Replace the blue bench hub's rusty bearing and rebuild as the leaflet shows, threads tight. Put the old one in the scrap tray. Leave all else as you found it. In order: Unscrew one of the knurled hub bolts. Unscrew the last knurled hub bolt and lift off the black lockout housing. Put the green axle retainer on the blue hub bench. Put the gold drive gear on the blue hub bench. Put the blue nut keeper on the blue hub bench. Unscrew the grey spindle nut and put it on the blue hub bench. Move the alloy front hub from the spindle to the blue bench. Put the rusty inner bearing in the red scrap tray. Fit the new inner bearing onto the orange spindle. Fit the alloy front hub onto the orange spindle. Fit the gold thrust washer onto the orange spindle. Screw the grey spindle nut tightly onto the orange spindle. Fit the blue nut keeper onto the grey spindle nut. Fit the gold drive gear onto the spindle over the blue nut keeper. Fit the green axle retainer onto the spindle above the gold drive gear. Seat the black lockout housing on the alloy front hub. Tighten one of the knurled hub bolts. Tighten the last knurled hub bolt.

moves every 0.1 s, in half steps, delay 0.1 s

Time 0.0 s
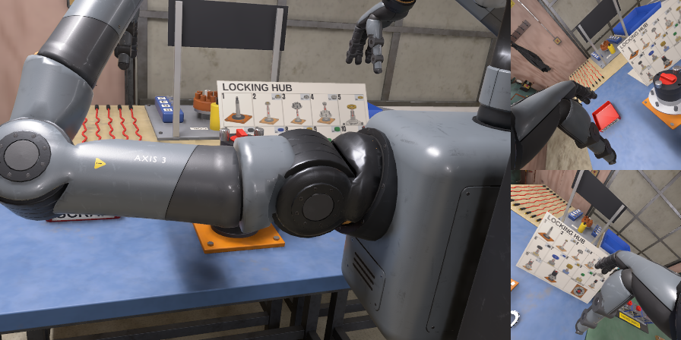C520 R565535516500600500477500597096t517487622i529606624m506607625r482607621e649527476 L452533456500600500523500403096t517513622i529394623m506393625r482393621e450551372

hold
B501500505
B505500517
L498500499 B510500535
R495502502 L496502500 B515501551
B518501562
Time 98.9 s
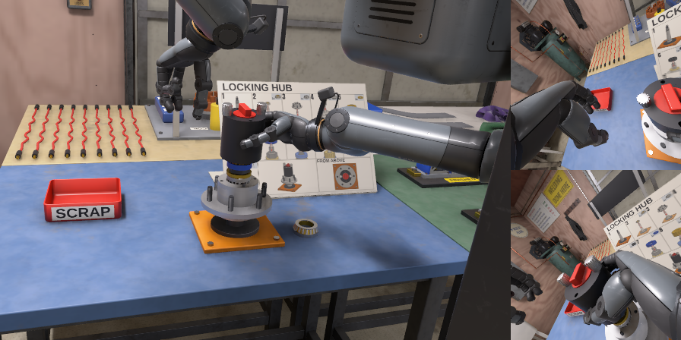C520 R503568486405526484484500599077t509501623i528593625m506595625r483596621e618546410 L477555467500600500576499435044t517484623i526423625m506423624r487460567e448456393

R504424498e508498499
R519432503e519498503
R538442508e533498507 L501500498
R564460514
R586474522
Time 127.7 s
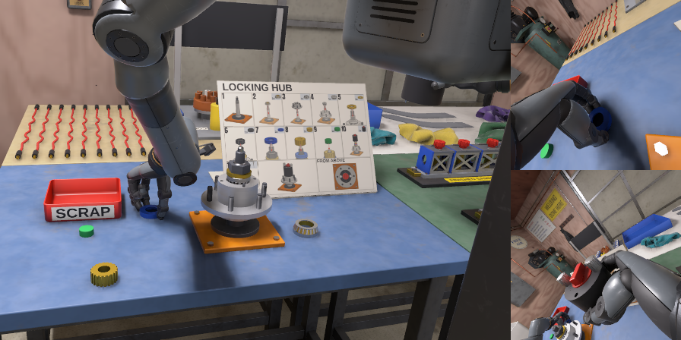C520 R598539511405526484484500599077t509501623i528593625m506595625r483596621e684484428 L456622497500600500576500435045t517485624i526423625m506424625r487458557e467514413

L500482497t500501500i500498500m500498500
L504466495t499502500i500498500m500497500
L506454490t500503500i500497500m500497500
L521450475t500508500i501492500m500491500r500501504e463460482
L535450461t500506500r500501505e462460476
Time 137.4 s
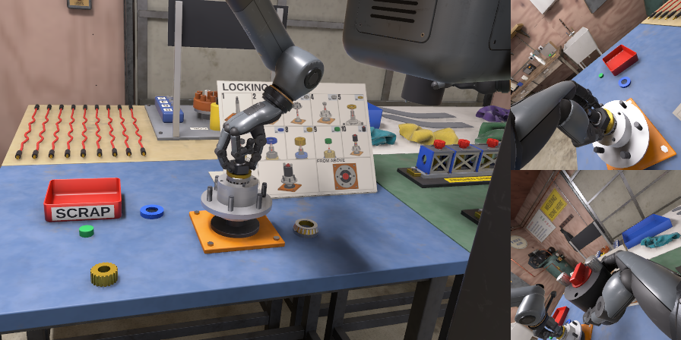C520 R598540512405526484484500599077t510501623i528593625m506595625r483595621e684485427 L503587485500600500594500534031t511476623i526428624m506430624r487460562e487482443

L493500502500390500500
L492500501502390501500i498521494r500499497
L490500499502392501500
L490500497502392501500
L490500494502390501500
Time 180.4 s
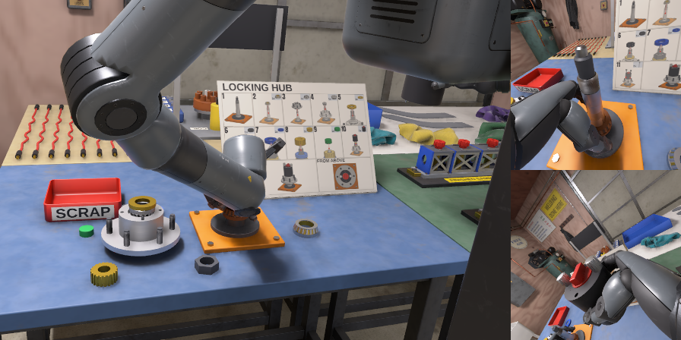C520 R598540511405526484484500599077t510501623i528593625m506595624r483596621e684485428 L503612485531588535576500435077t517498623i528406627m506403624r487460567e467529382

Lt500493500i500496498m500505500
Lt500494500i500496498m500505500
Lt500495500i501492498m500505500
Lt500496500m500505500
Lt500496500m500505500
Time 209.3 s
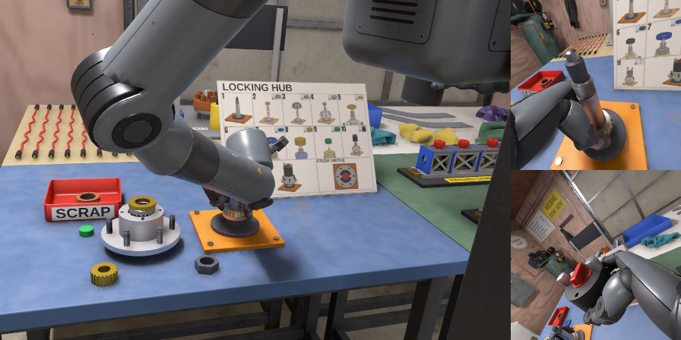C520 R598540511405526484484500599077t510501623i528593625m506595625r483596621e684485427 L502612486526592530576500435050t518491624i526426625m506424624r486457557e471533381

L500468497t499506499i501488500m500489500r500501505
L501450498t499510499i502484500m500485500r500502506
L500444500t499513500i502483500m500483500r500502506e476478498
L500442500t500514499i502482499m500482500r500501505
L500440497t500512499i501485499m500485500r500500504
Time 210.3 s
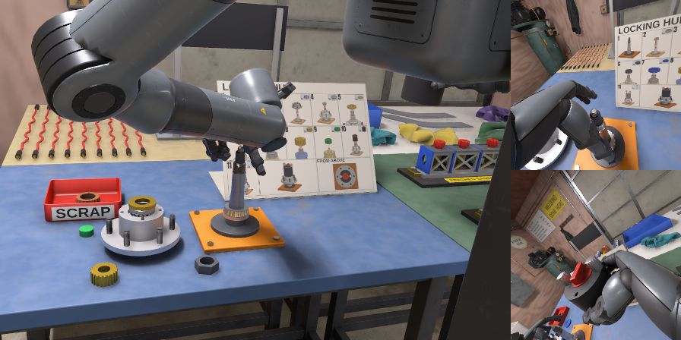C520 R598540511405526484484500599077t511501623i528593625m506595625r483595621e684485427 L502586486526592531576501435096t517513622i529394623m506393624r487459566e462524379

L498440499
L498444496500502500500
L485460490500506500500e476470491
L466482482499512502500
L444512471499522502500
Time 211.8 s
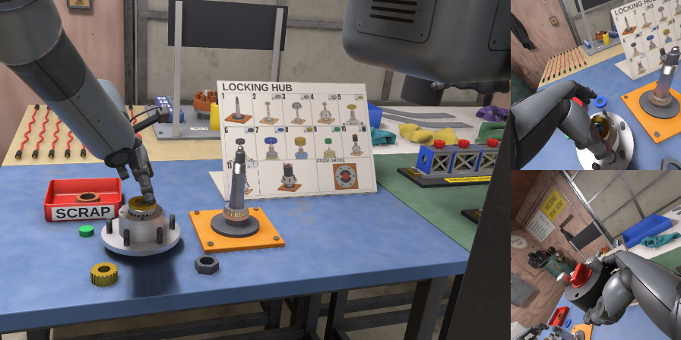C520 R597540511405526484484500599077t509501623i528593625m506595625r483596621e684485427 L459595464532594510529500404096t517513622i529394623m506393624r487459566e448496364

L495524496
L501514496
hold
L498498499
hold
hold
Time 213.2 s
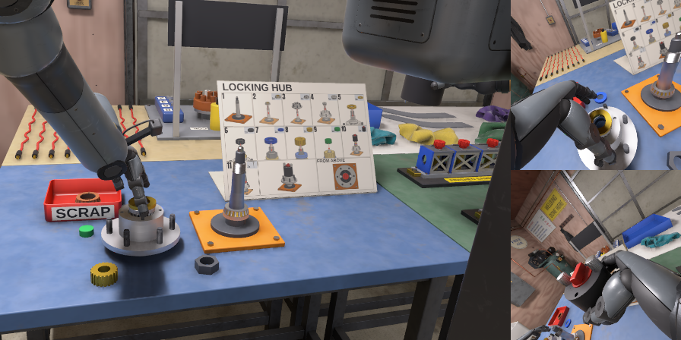C520 R598540511405526484484500599077t510501623i528593625m506595625r483595621e684485427 L458599463532594509528500404096t517513622i529394623m506393624r487459566e448499365

L497520497
L495534496
L497540495
L497532497
L498520499
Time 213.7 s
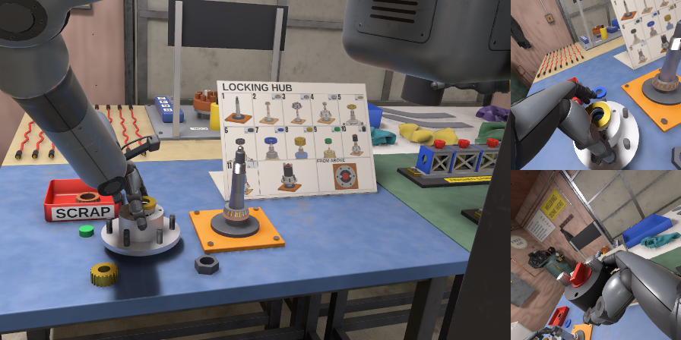C520 R598540511405526484484500599077t510501623i528593625m506595625r483595621e684485427 L457607462532594509528500404096t517513622i529394623m506393624r487459566e450504366

hold
Rt507542495i499476499 L500502497502498501500
hold
L500500497500500500500
hold
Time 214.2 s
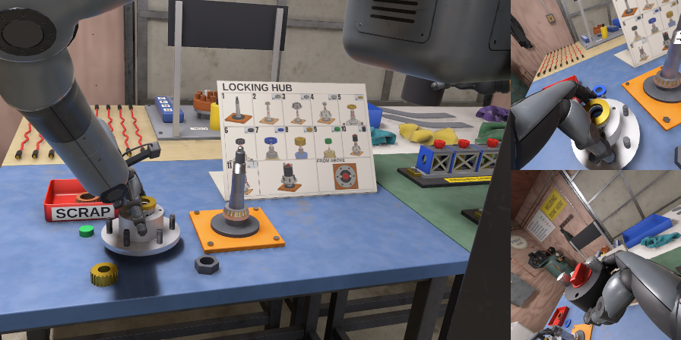C520 R598540511405526484484500599076t509501623i528593625m506595625r483596621e684485427 L457609462531594510528500404096t517513622i529394623m506393624r487459566e452507366

hold
hold
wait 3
Rt509542496i499476499m499486499r501493501
Lt500494501i500501500m500501500
Lt500489502i500505501m500505500
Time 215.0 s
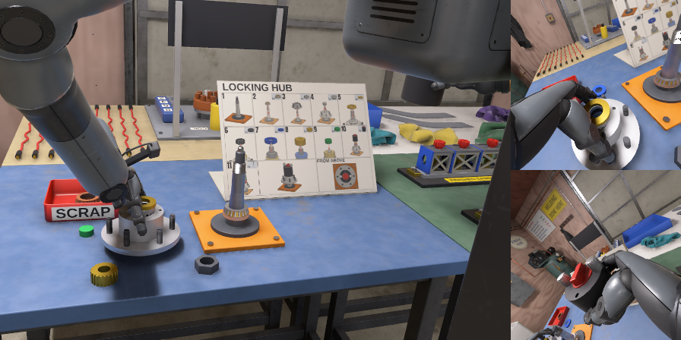C520 R598540511405526484484500599076t509501623i528593625m506595625r483596621e684485427 L457609462532594509528500404096t517513622i529394623m506393624r487459566e451507366

Li499505501
Lt500493501i500503500m500505500
Lt500495500i500497499m500505500
Lt500501500m500505500
Lm500505500
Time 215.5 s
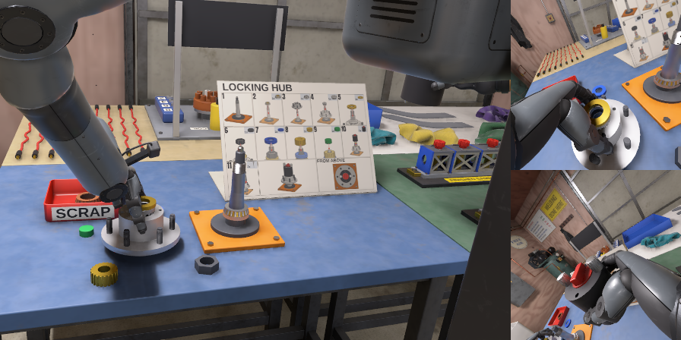C520 R598540511405526484484500599077t509501623i528593625m506595625r483596621e684485427 L457609463532594509528500404085t517502623i528401626m506400624r487459566e451507366

Lm500505500
Lm500505500
Rt510542496r501494500 Lm500505500
Lm500505500
Lt500489502i500503501m500505500
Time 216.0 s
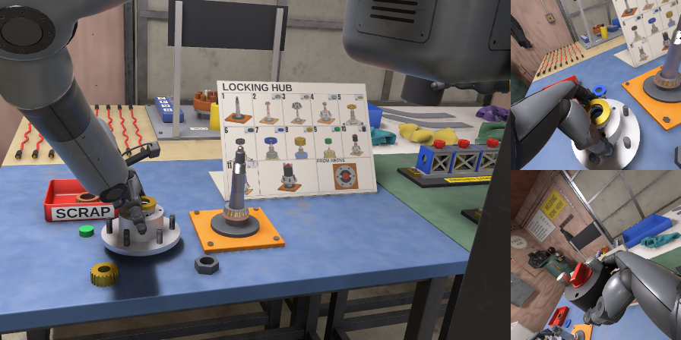C520 R598540511405526484484500599077t509501623i528593625m506595625r483596621e684485427 L457609463532594509528500404084t517504624i528400625m506406624r487459566e451507366

Lt501473501i499511502m500512499r500500497
Lt502458497i499518503m500519498
Lt503458496i499518502m500521497
Li499517502m500523497r500500497
Li499517502
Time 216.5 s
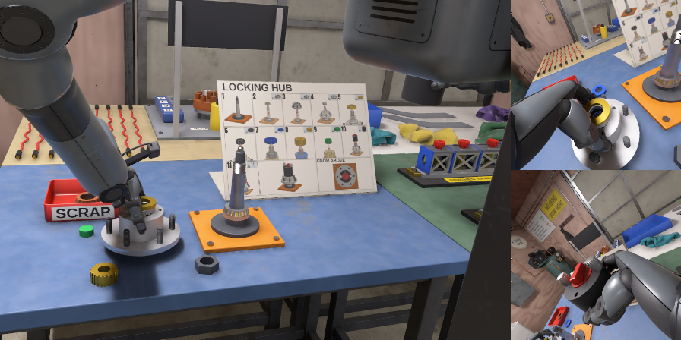C520 R598540511405526484484500599077t510501623i528593625m506595625r483595621e684485427 L457609462532594509528500404076t516498625i528404626m506407624r487459564e451507366

Li499516502r500500497
Lr500500497
hold
Li499516502r500499497
hold
L500500500
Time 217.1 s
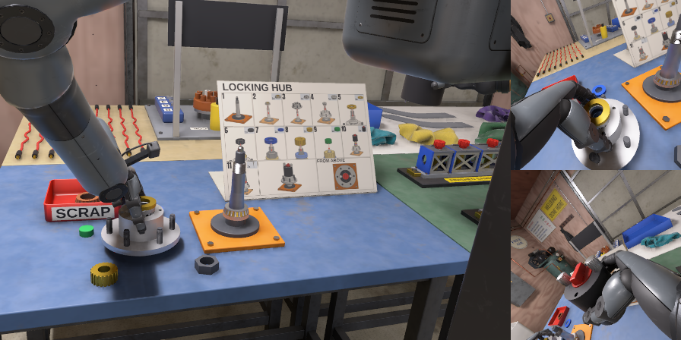C520 R598540511405526484484500599077t510501623i528593625m506595625r483595621e684485427 L457609462532594509528500404076t516499625i528404626m506408624r487459558e451507367

Li499516502r500499499
hold
Rt507543495i499476499m499487499r501494501 L500500500
hold
Lt504462496i499515501m500521497
L500496500t504464497i499514502m500520498
L500494500t504465497i499512501
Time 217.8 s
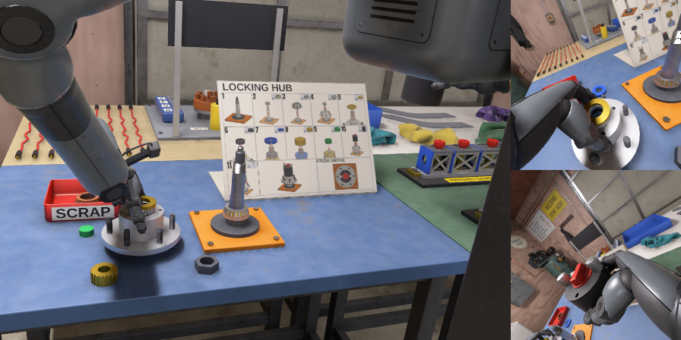C520 R598540511405526484484500599076t509501623i528593625m506595625r483596621e684485427 L457609463531594509528500404076t516499625i528404626m506408624r486458557e451507367

L500488500t504466498
L501484498m500519498
L501480498t503467498i500511502
L500478500
Rt510542496i499476500r501494500 Lt502467498i499512502m500517498
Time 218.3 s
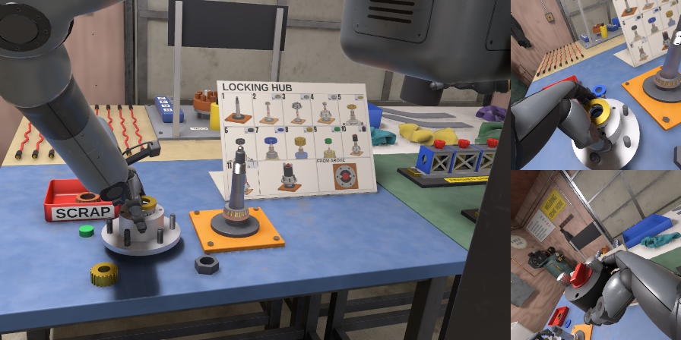C520 R597540512405526484484500599076t509501623i528593625m506595625r483596621e684485427 L457608462531595509528499404076t516498625i528405626m506407625r486458557e451506366

hold
hold
hold
L503478497t504464497i499515502m500520497
L501468496t505461496i499516502m500521497
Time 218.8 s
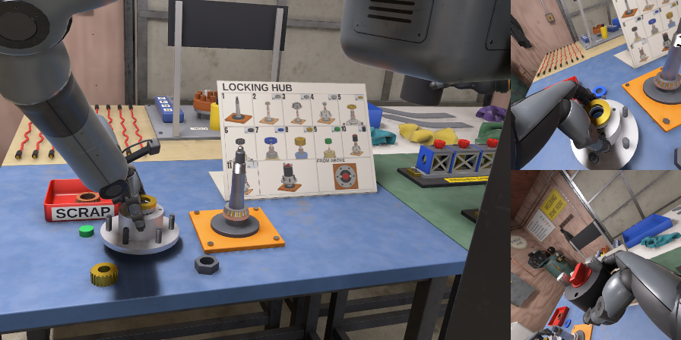C520 R597540512405526484484500599077t510501623i528593625m506595625r483596621e684485427 L457608463532594509528500404076t514498624i528404626m506407625r486458557e451506366

L501454496t505460496i499516502
L501436496t506462495i499515501m500522496
L502446491t504471489i499516496m500521495
L500436494t504476489i498527493m500519496
L501434496t502482491i498521493m500517497
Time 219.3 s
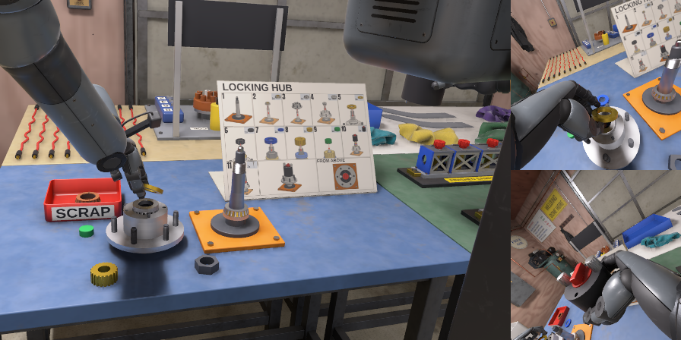C520 R598540511405526484484500599077t510501623i528593625m506595625r483596621e684485427 L457595463531594510528501404018t518460620i526422628m506430621r486458557e448495364

L504432498t502486494i499516494m500516497
L508444499t497522510i500496503m500492506r500502510
L507470498t497519510i500497503m500494506
Lt497516509i500499502m500497505
Lt499503503i500504500m500503501
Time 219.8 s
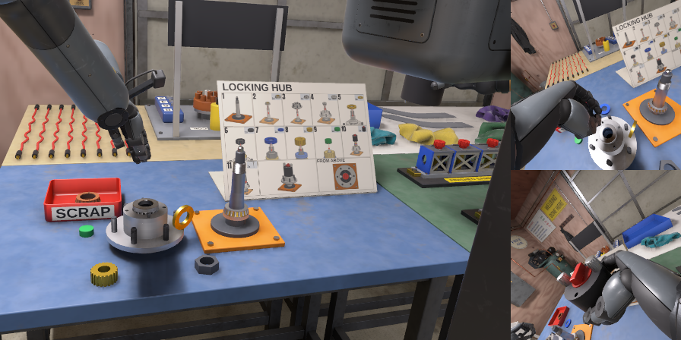C520 R598540511405526484484500599077t510501623i528593625m506595625r483596621e684485427 L458580463531594510528500404005t518459621i525436624m506440623r487460564e445482363

Lt500497501i499506500m500505500
Lt500495500m500505500
Lt500495500i500505500m500505500
Li499506500m500505500
Li499506500
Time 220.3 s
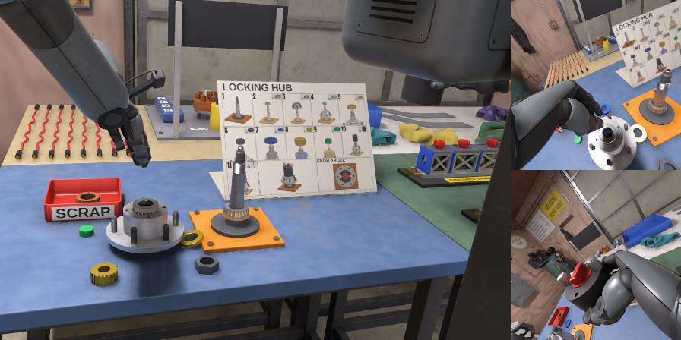C520 R597540511405526484484500599077t510501623i528593625m506595625r483596621e684485427 L458580463532594509528500404000t517460624i525442625m506446625r487460567e445482363

Lt500498499m500501499
Lt502484494i499507497m500507496r500500498
Lt503479492i499509496m500510495r500500497
Lt502482493i499509496m500509496
Lt501492497i500501500m500499500r500500499
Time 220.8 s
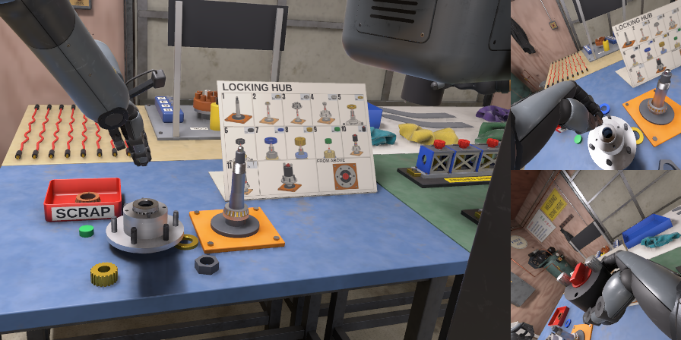C520 R598540511405526484484500599077t510501623i528593625m506595625r483596621e684485427 L458580463531594509528500404000t517457623i524447625m506449624r487460566e445482363

Lt499522504i502477504m500472505r500500501
Lt497547501i504453500m500454503r500500502
Rt507542495i499476499m499486499r501493501 Lt500548501i504454498m500452501r500500502
Lt502533498
Lt502521496i501487496m500485497r500500501
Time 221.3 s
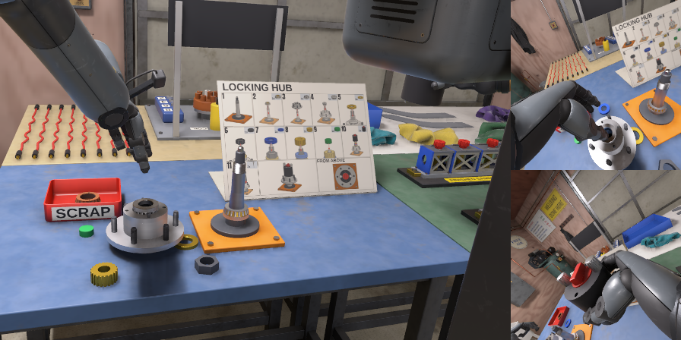C520 R598540511405526484484500599077t510501623i528593625m506595625r483596621e684485427 L458580463531594509528500404066t515491626i528407627m506410628r487460566e445482363

Lt501513497m500492498
Li500497499m500495498
Li500500501
L500498497
Rt510542496i499476499m499486499r501494501 L498496499i500500501
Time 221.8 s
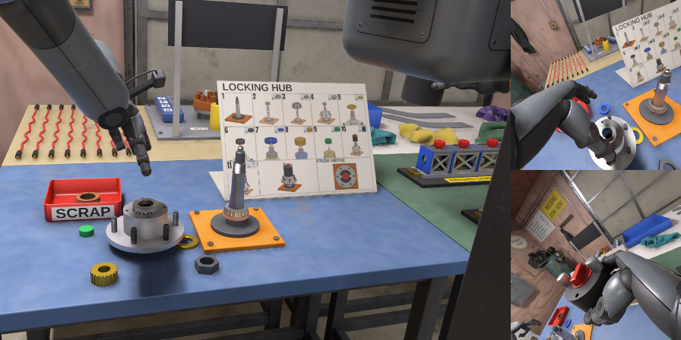C520 R598540511405526484484500599076t508501623i528593625m506595625r483596621e684485427 L458580463532594509528500404096t517513622i529394623m506393625r487460567e445482363

L500498500500498500500
L500520500500496500500
L500544500500494500500
L499562502501494498500
L499568504501494498500i500501501
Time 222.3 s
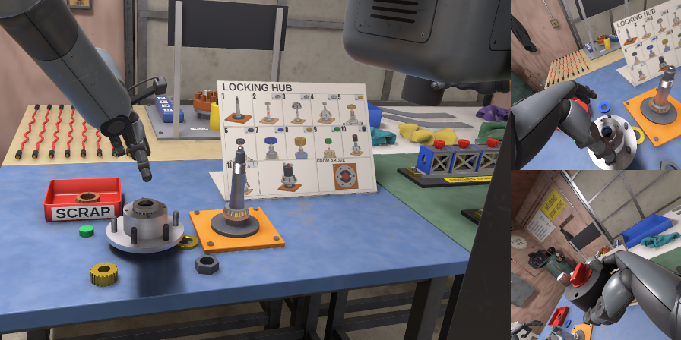C520 R598540511405526484484500599077t510501623i528593625m506595625r483596621e684485427 L458584464531594510531500405096t517513622i529394623m506393624r487460567e446487363

L500564503500494500500
L500550503500494500500i500500501
L500534500
L500518500502496501500i500499500
L500508497
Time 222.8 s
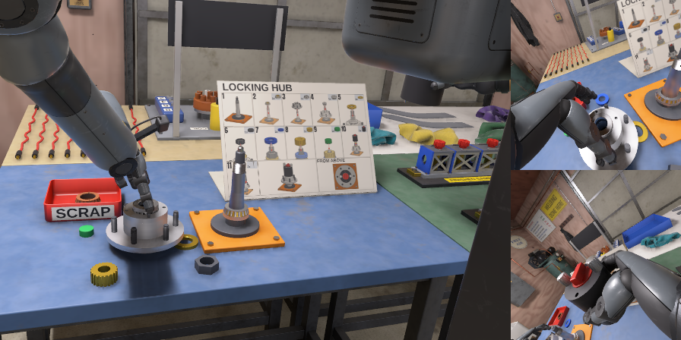C520 R598540511405526484484500599077t510501623i528593625m506595625r483596621e684485427 L459599465532594511535499406096t517513622i529395624m506393624r487460567e450502364

L500502497500500500500
hold
hold
L501508498
L501516498
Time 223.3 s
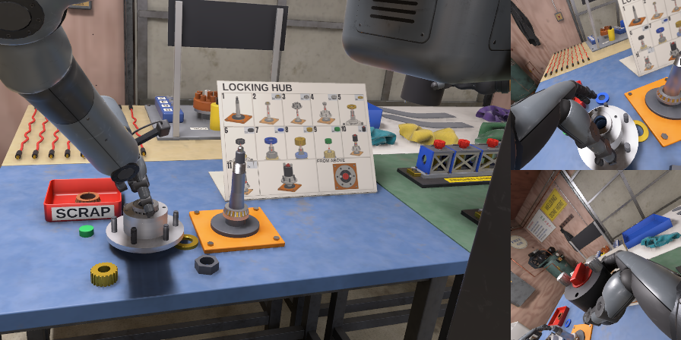C520 R598540511405526484484500599077t510501623i528593625m506595625r483596621e684485427 L459601465531594512536500407096t517513622i529394623m506393624r487460567e450503364

L501528498
L498534499
L498528499
L498518499
hold
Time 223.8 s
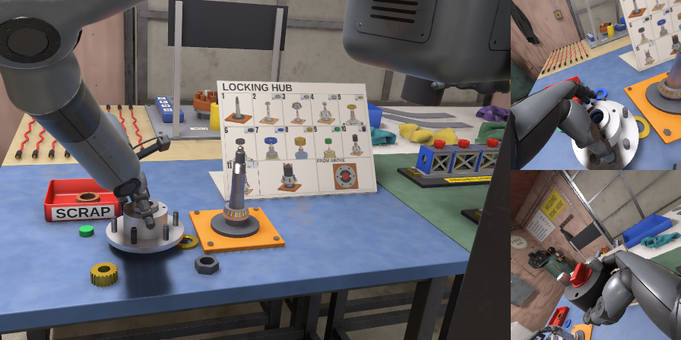C520 R598540511405526484484500599077t510501623i528593625m506595625r483596621e684485427 L459608465531594512536500407096t517513622i529394623m506393624r487460567e452509366

L500502497
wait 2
Lt500497501i499507501m500503500
Lt500495501i499509501m500505500
Li499508501m500505500
Lt500497501i499506500m500505500
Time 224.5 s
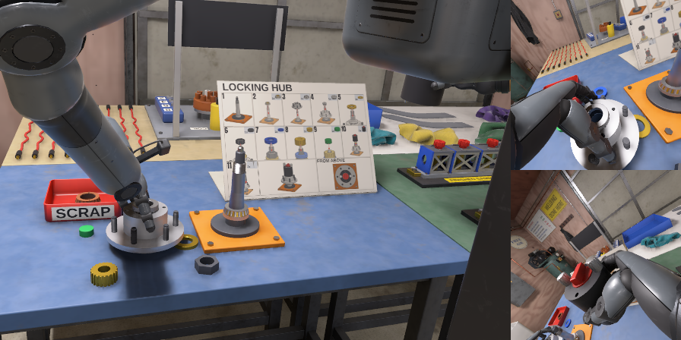C520 R598540511405526484484500599077t510501623i528593625m506595625r483596621e684485427 L459609465531594512536500407096t517512622i529398624m506394624r487460567e453510366

Lt500494501i499506500m500505500
Lt500493500m500506500
Li500501500m500506500
Lt499499500m500505500
Lt499502500m500505500
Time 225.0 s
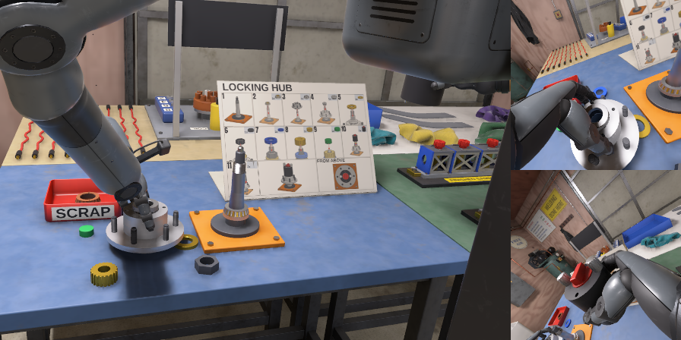C520 R598540511405526484484500599077t510501623i528593625m506595625r483596621e684485427 L459609465531594512536500407082t517503624i528407624m506402624r487460567e453510366

Lm500505500
Lt500501500m500501500
Lt501483502i499508501m500507500r500500499
Lt501467500i499516501m500514499r500500497
Lt502455496i498522499m500521497
Lr500500497
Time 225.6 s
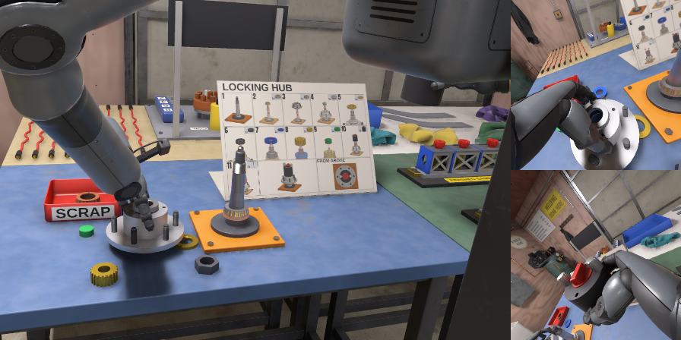C520 R598540511405526484484500599077t510501623i528593625m506595625r483596621e684485427 L459609466531594512536500407078t517502624i528408625m506408624r487460566e453510366

Li498522499m500521497r500500497
Lr500500497
Lr500500497
hold
Lt504458495r500500497
L498496499
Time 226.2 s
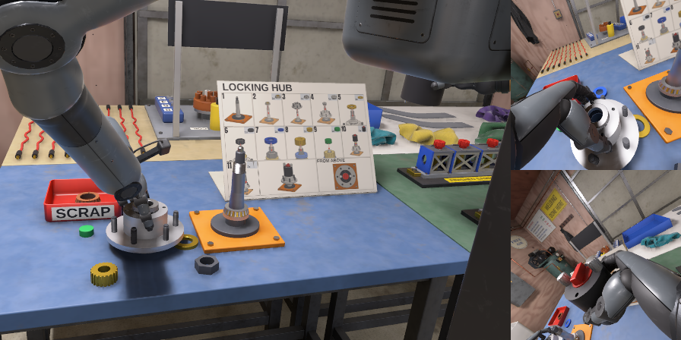C520 R598540511405526484484500599077t510501623i528593625m506595625r483596621e684485427 L459609465531594512536500407075t516500624i528408625m506408624r487460560e453510366

L498494499
L498488499r500499498
L498484499
L498480499
L500478500t506458496r500498499
